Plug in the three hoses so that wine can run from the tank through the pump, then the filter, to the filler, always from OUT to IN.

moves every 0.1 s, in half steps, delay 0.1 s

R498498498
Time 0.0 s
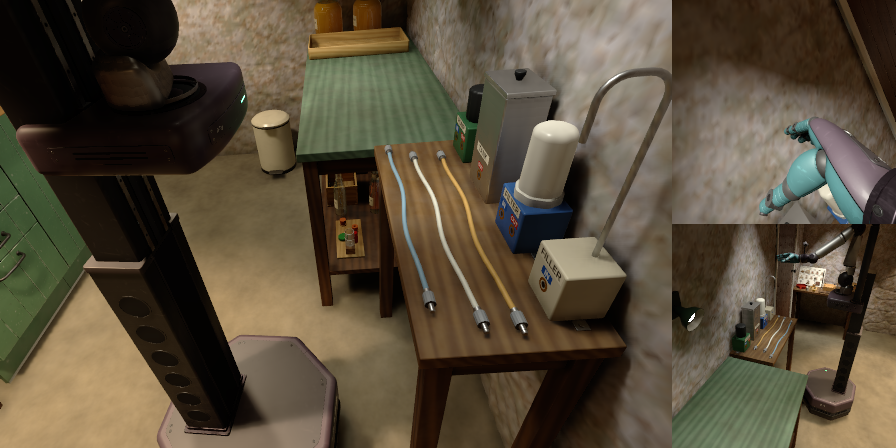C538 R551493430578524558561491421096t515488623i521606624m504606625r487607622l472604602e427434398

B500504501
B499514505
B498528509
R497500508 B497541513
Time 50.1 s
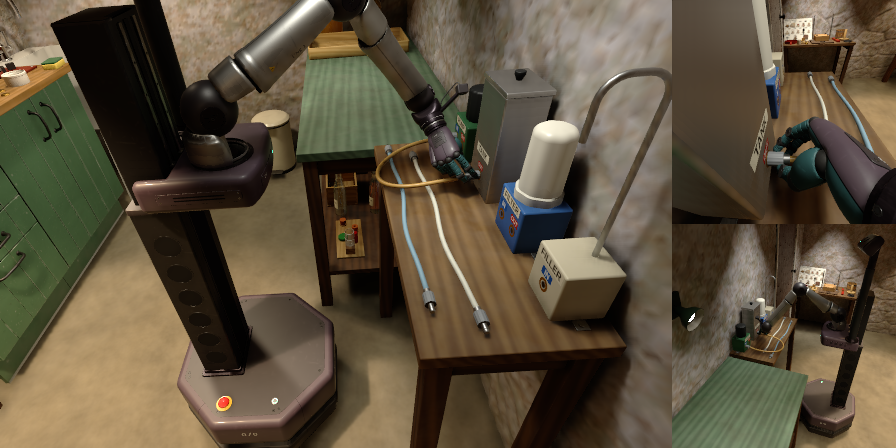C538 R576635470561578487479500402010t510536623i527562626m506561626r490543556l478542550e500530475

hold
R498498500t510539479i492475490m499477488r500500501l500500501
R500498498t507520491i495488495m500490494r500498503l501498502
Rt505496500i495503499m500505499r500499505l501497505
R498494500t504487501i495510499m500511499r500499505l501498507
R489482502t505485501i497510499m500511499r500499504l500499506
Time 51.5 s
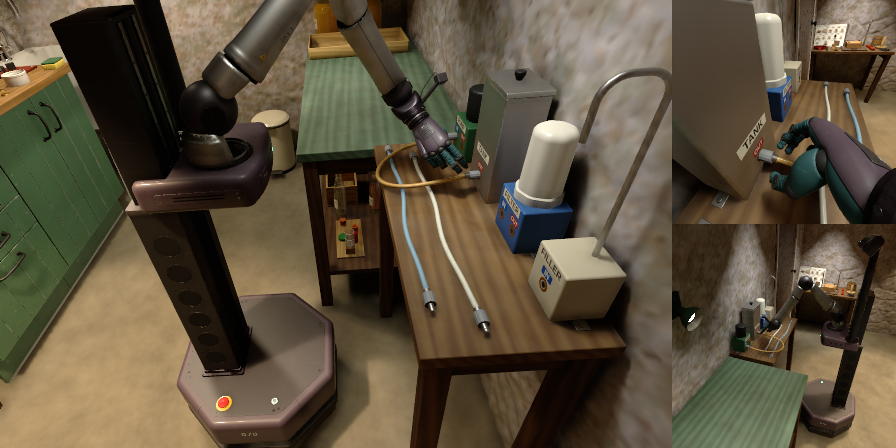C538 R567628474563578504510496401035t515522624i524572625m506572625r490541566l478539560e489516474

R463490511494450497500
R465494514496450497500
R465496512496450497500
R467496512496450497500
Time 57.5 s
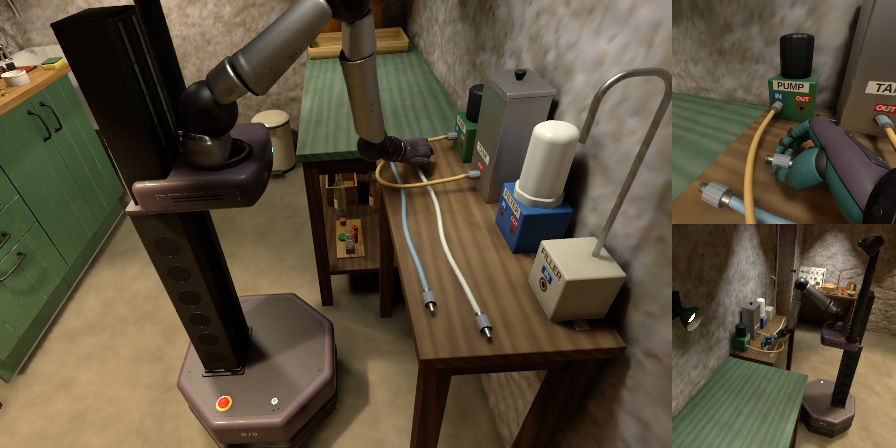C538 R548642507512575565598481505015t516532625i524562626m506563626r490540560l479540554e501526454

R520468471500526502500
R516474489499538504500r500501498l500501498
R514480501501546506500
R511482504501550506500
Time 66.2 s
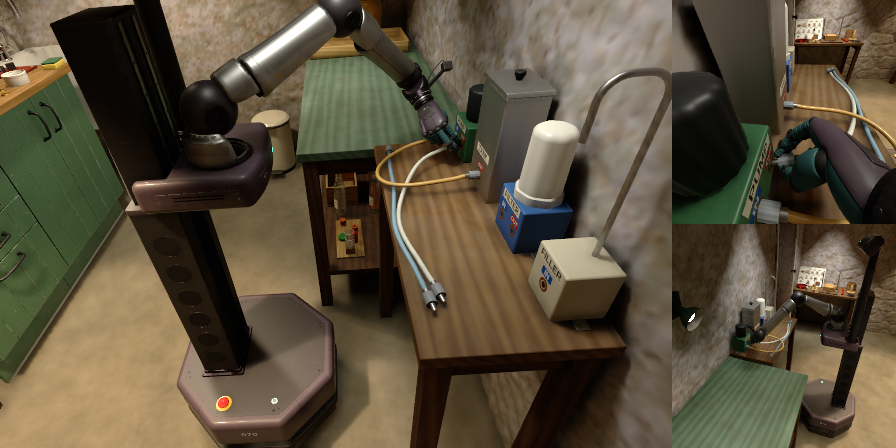C538 R576633509561579491487499401009t506537622i523555624m508568627r490543556l478542551e498541491

hold
Rt519536480i497487494m497474487
Rt519531484i497490496m498477489
R498502502t518528487i497491497m501480491
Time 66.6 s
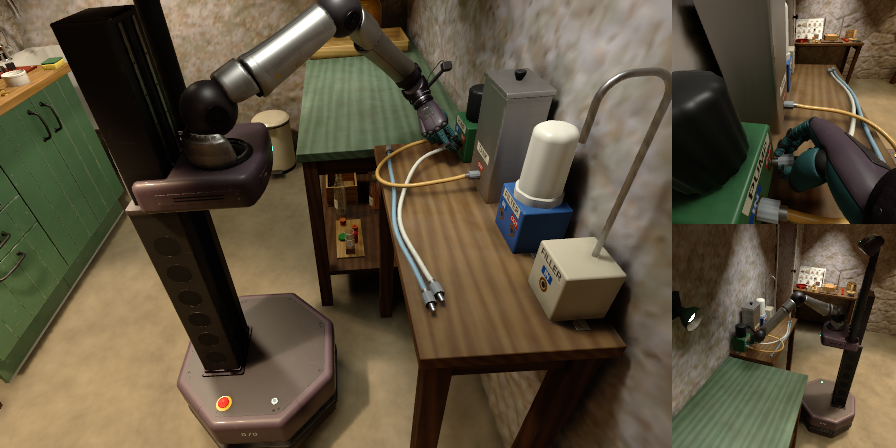C538 R576633510561579492487500401009t511537622i523555624m501567627r490543556l478542551e498541491

Rt514524490i498494498m504483492
R499506496t505516493i499497499m501481491
Rt496509497i499491497m500490497
Rt496506498i499490497m501493498
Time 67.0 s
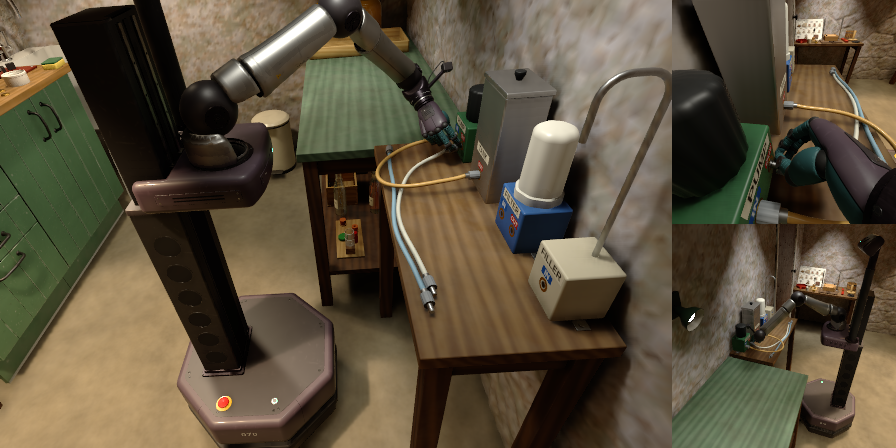C538 R576634509560579491486499401000t521548619i523557625m505558623r490543556l478542551e498542491

R497502506502498500500i499491497
Rt497505497
Rt497505498i499492497
Rm499494498
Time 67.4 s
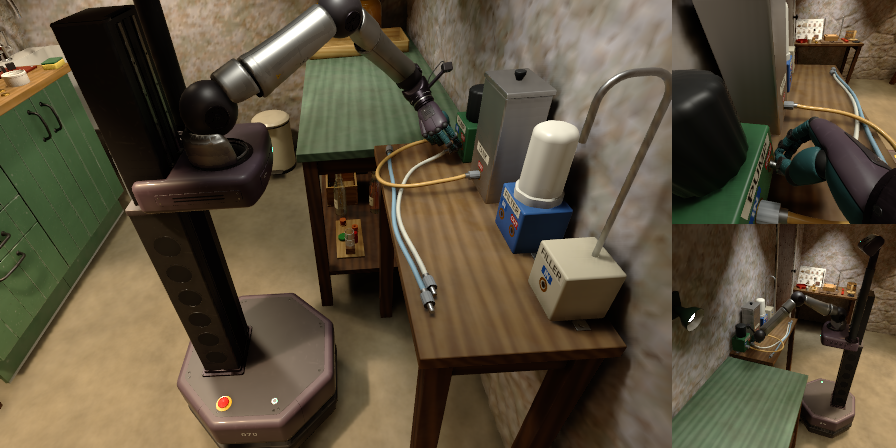C538 R576634509560579491487499401000t520548620i523557625m506558624r490543556l478542551e498542491

Rt497505498
hold
R497504506t498504498
hold
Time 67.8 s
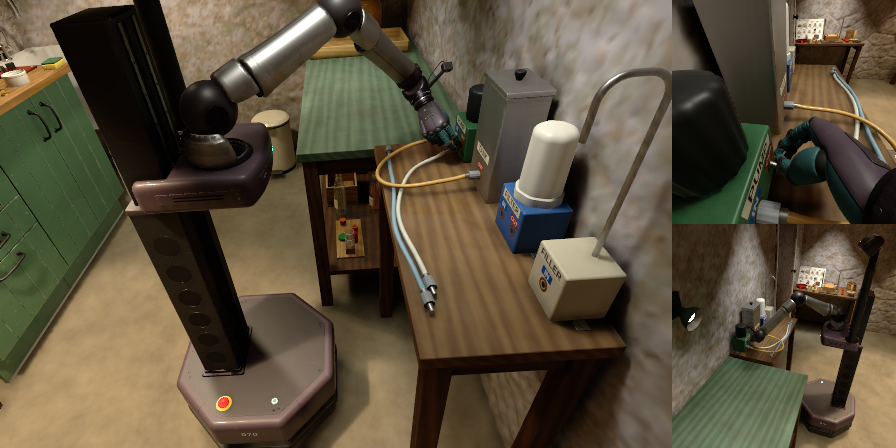C538 R576634509560579491487499401000t519548620i524557625m506558624r490543556l478542551e498542491

Ri498493497m500495497
Rt495485504i499504500
hold
Ri499504500m500494498
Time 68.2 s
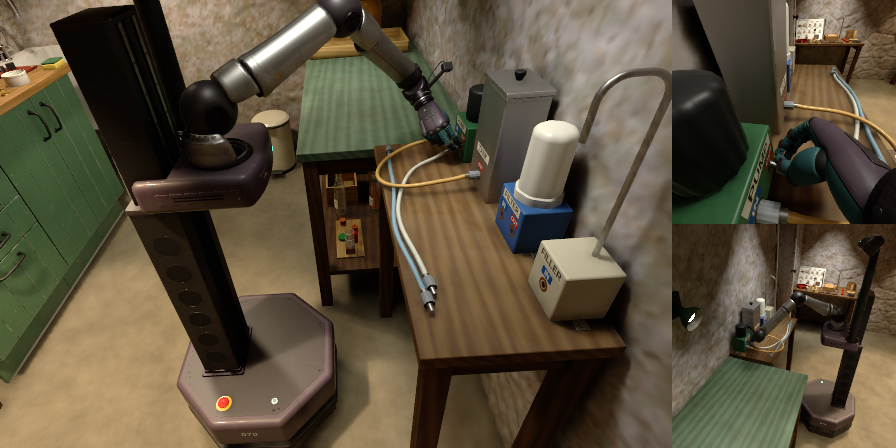C538 R576634509561579491487499401002t519542622i523559624m506558624r490543556l478542551e498542491

Rt495485503i499504500
R497504506t496485502i499505500
Rt496485501i499505500
Rt497485500i499506500
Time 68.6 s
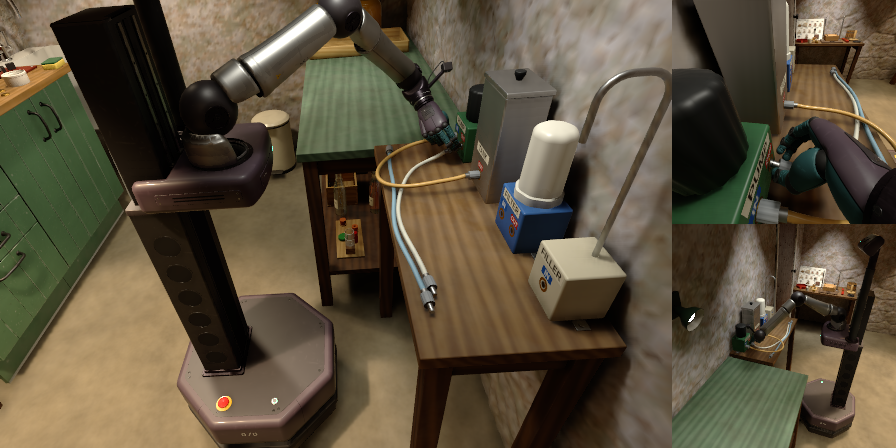C538 R576634509560579491487499401023t514523625i522565624m506559624r490543556l478542551e498542491

Ri499506501m499495498
Rt499497499i500506501
Rt500502499
Rm500495498
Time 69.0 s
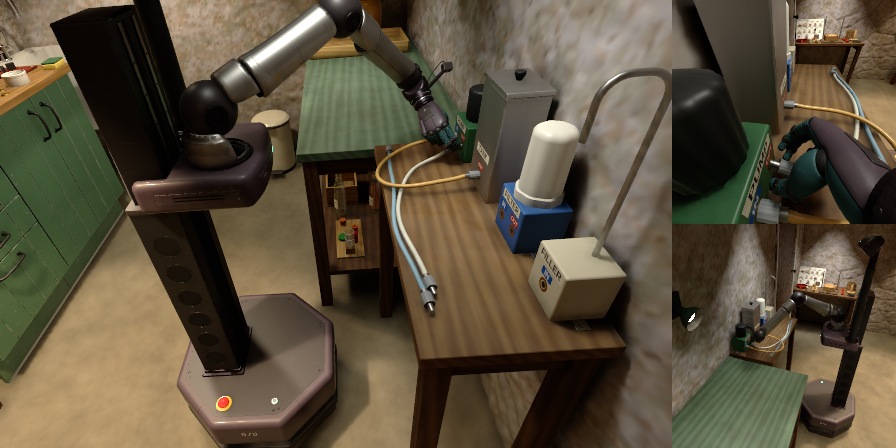C538 R576634509560579491487499401034t512516624i521571625m506559624r490543556l478542551e498542491

hold
Rm500496498
hold
hold
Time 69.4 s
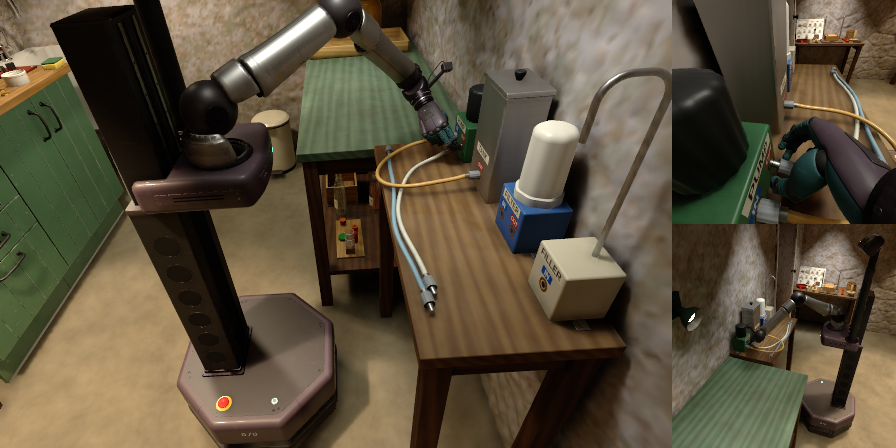C538 R576634509560579491487499401034t512517624i521572625m506560624r490543556l478542551e498542491

R497504504498496500500
R497504504496492501500
R497506504492488501500e493504515
R500506502490486500500
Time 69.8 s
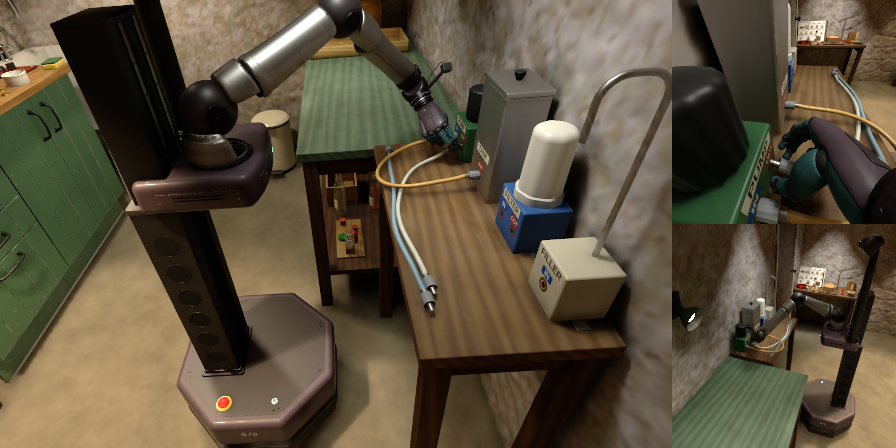C538 R576634509560579491490497401034t512517624i521572625m506560624r490543556l478542551e498542491

R500506502490484500500
R500508502490484500500m500496499
R500506502490486500500
R500506502492488501500
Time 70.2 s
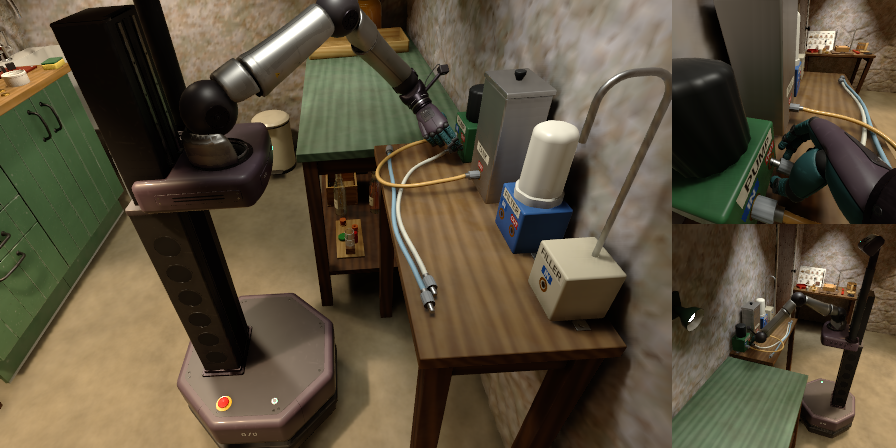C538 R576635509561579491498490400034t512517624i521572625m507560624r490543556l478542551e497542493

hold
hold
hold
hold
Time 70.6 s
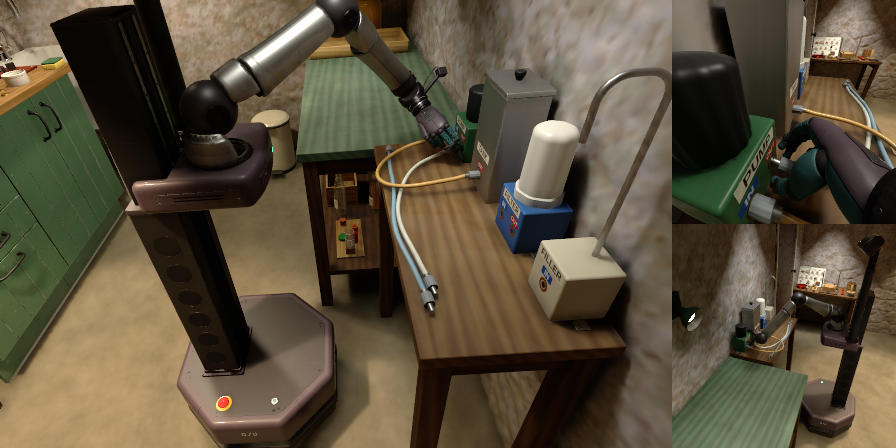C538 R576636509561579491501488401034t512517624i521572625m507561624r490543556l478542551e497542493

hold
hold
hold
hold
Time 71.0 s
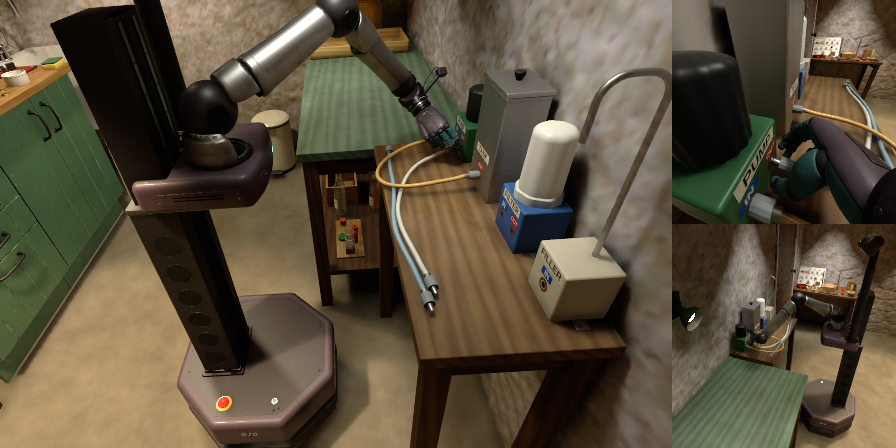C538 R576636509561579491501488401034t512517624i521572625m507561625r490543556l478542551e497542493

Rm499495499
hold
Rm500495499
Rm500495498
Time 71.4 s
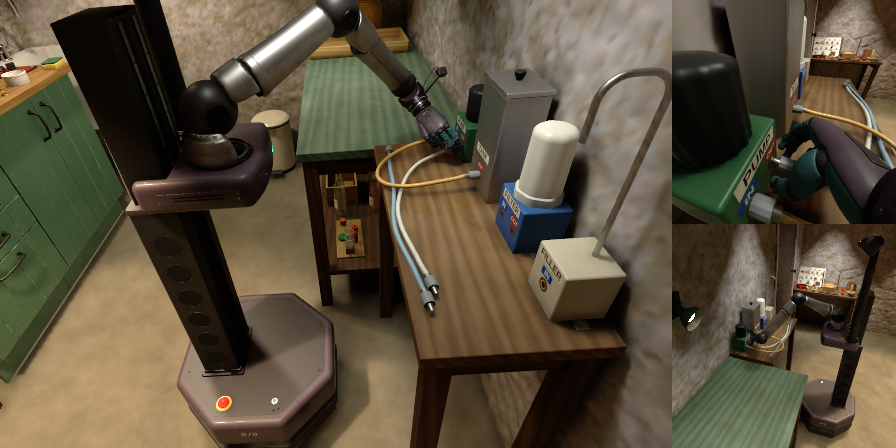C538 R576636509561579491501488401035t512517624i521572625m506561626r490543556l478542551e497542493

Rm500495498
Rm499495499
hold
Rm500496499
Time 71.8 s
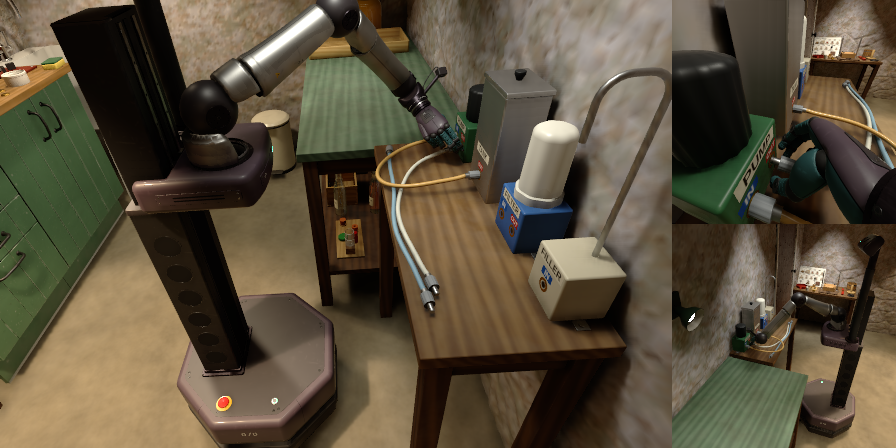C538 R576636509561579491501488401035t512517624i521572625m506562626r490543556l478542551e497542493

hold
hold
hold
R498500502500494500500
R496500501500490500500m499496499
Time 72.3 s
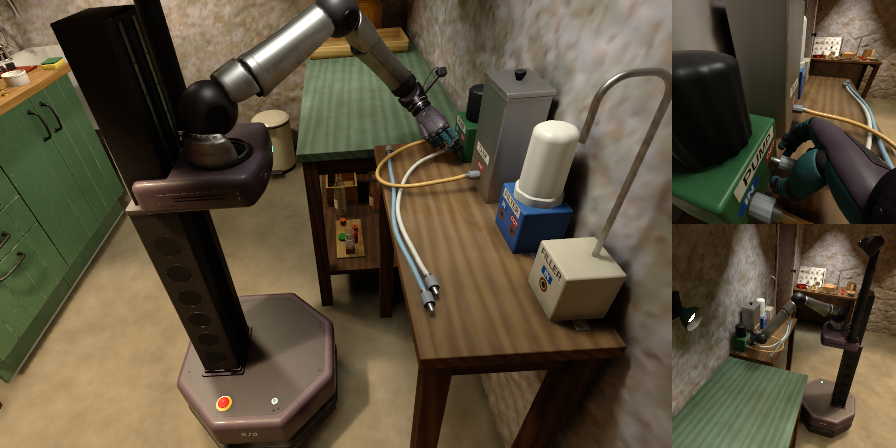C538 R576636509561579491501488401035t512517624i521572625m507562627r490543556l478542551e497542493

R496498501500486500500
R496498501502486500500m500496499
R496498501502488500500
hold
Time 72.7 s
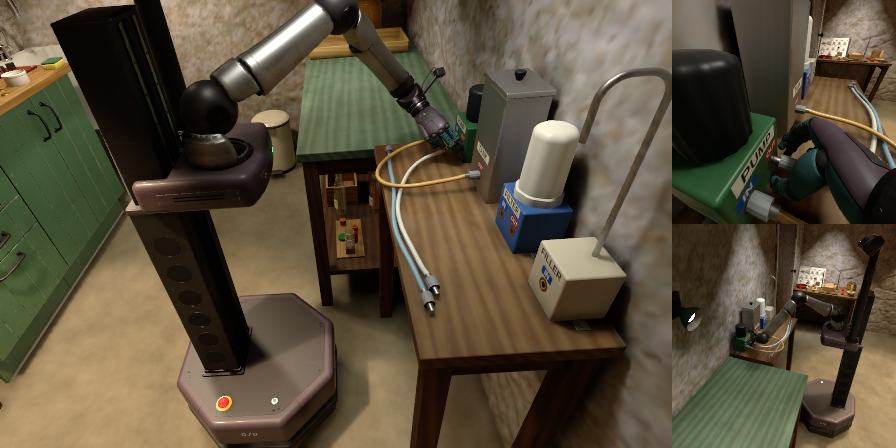C538 R576636509561579495508488401035t512517624i521572625m506563627r490543556l478542551e496539492

hold
hold
Rm499496499
hold
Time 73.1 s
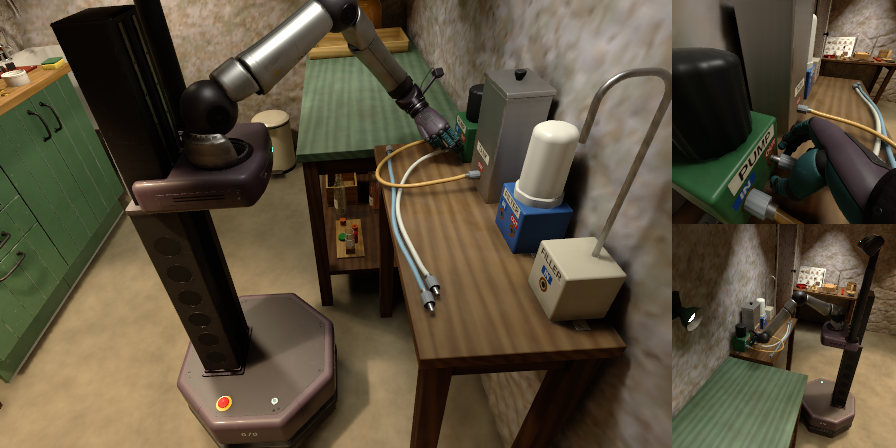C538 R576636509561579497510488401035t512517624i521572625m507563627r490543556l478542551e496539492

Rm500496499
Rt501513500m498503499
Rt501514500m498490496
Rt501513500m498488495
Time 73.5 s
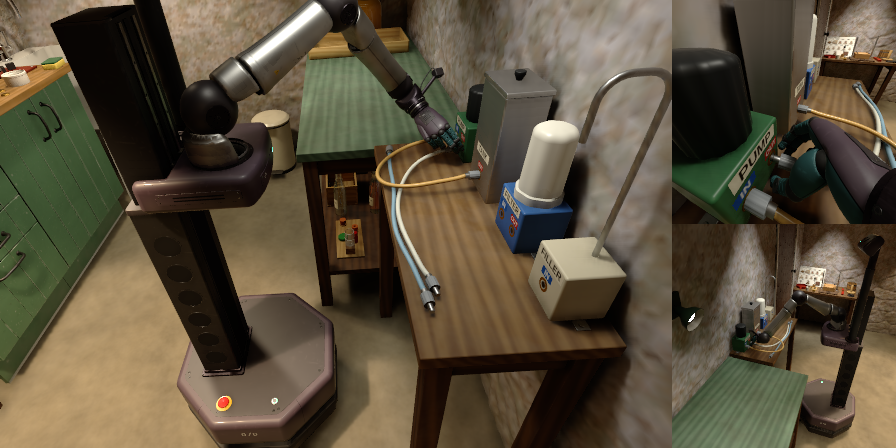C538 R576636510561579497510488401030t513523624i521572625m505565627r490543556l478542551e496539492

Rt501509500
Rt502514499m500493497
Rt503518497
Rt503522495
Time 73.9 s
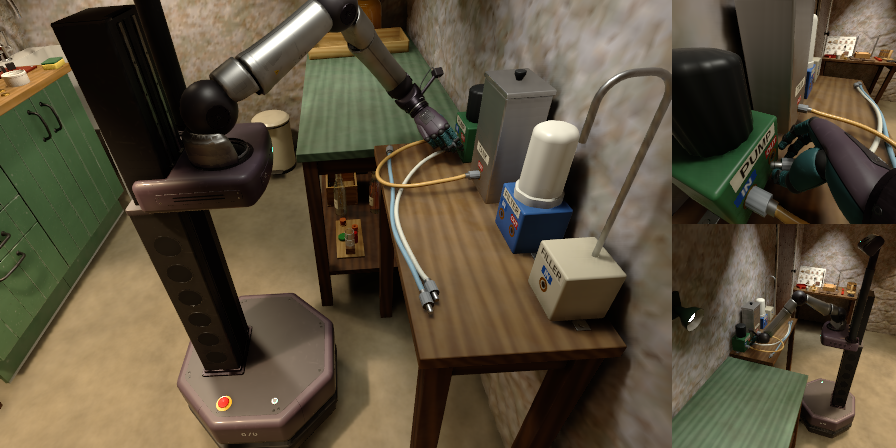C538 R576636510561579497510489401021t514529626i521572625m503559626r490543556l478542551e496539492

Rt502519495
Rt500514496
Rt498506497
hold
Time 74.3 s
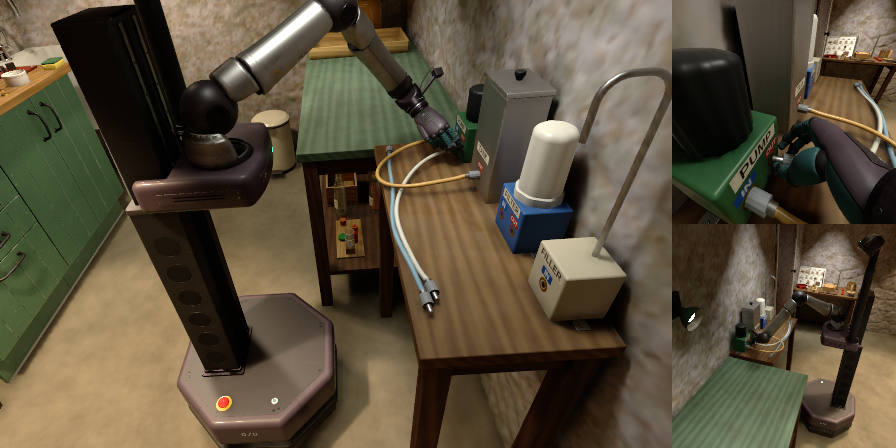C538 R576636510561579497510489401016t517536625i521572625m502562627r490543556l478542551e496539492

hold
hold
hold
hold
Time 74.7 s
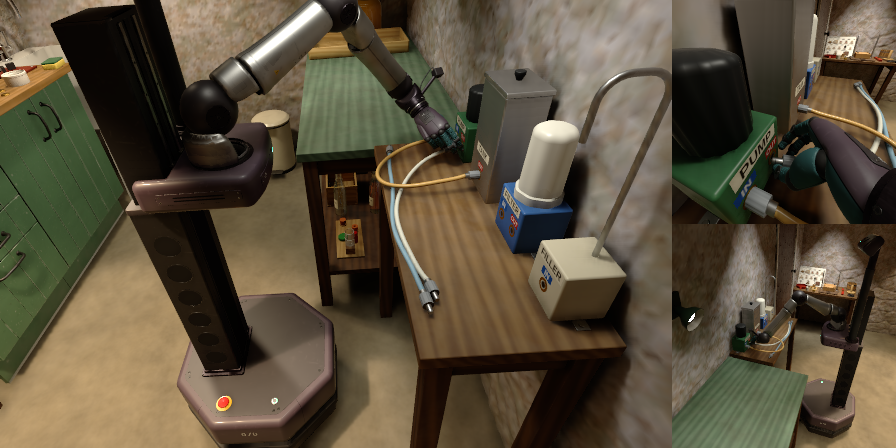C538 R576636510561579497510489401018t516533624i521572625m503560626r490543556l478542551e496539492

hold
hold
R499496496
hold
hold
R498498498
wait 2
R494502499500494500500
R488506498500486500500
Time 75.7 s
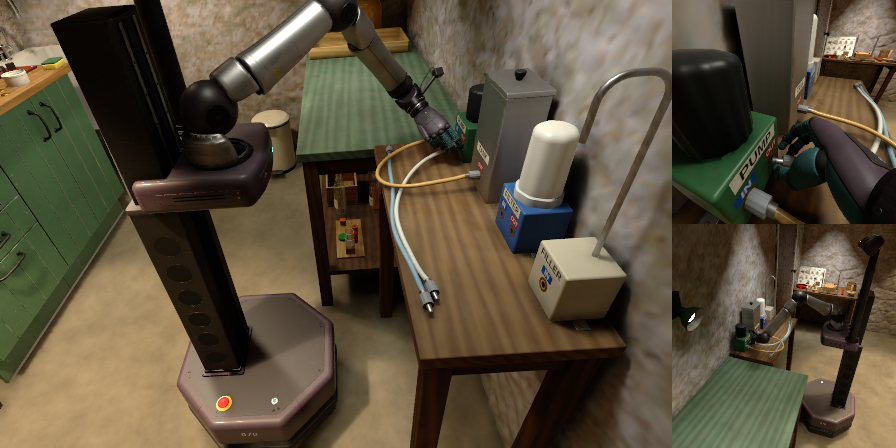C538 R576636510561579497511489401018t516533624i521572625m503560626r490543556l478542551e496539492

R485510495500478500500
R483512495500472500500
R485512495500470500500
R489512496500468498500
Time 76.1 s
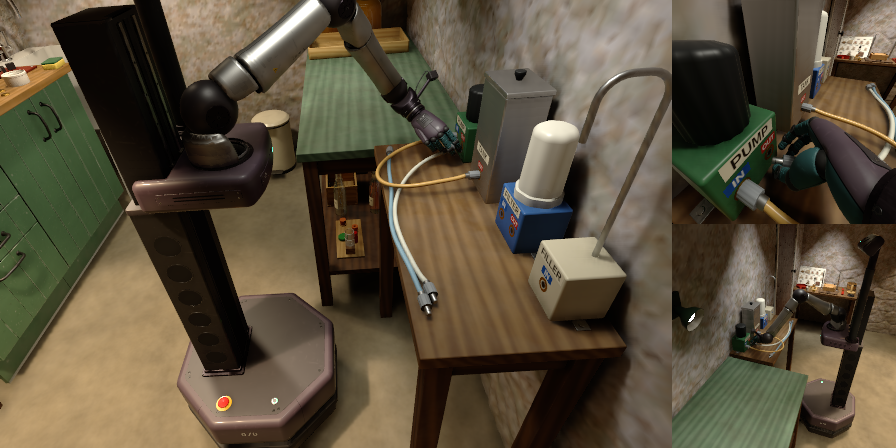C538 R574638510561579506524488404017t516534624i521572625m503560626r490543556l478542551e495535491

R491514496500468500500
R492514499500466500500
R492512501500466500500
R491512502500468500500
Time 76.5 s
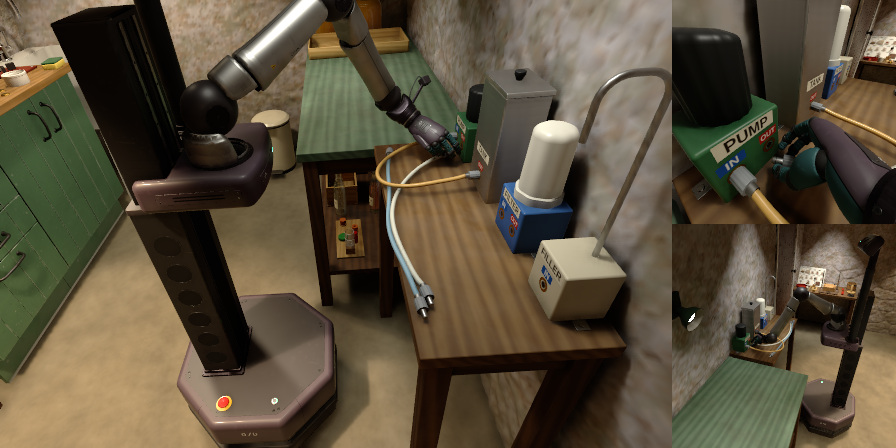C538 R573640510559579516541488410017t516534624i521572625m503559626r490543556l478542551e494532490

R493512507500472500500
R493510507502478500500
R495506505t497497501
R495502503t496495501
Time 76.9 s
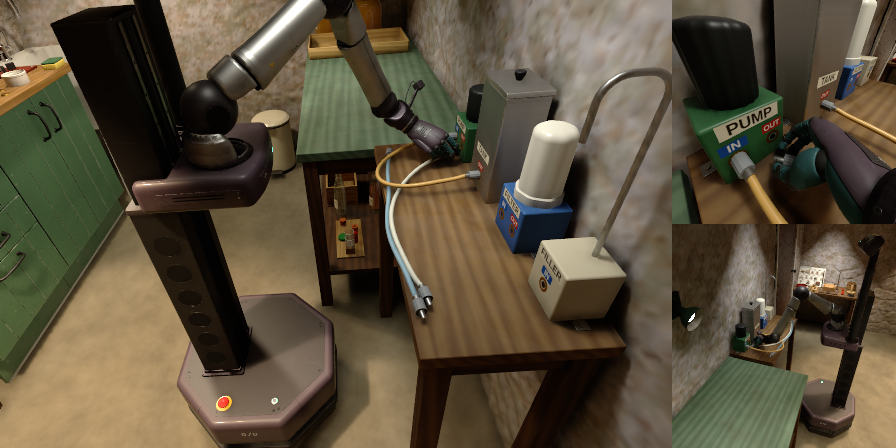C538 R572642512556579525553489416016t516534624i521572625m503558625r490543556l478542551e493531490

Rt495494501
R498498500500498500500t496499499
Rt498505498m500495497
Rt500512497m500494497
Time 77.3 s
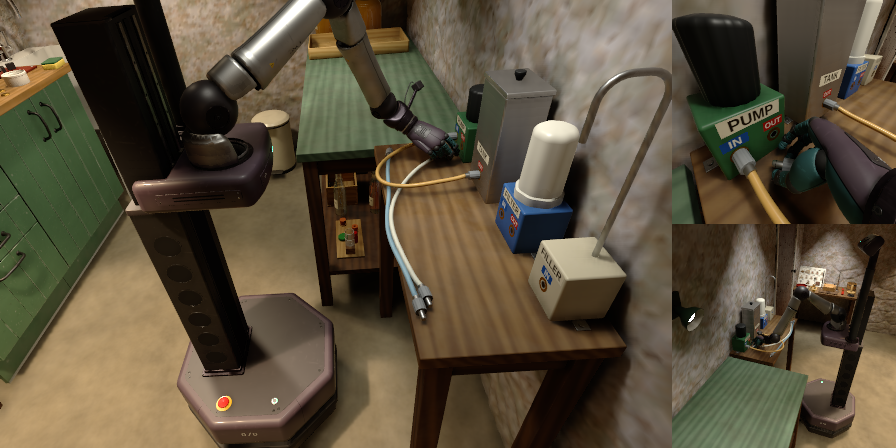C538 R572642512556579525554489416021t513527625i521572625m503554623r490543556l478542551e493531490

hold
R497498504500494500500
R497498507500486500500t499506499
R498498512500480500500t500508499
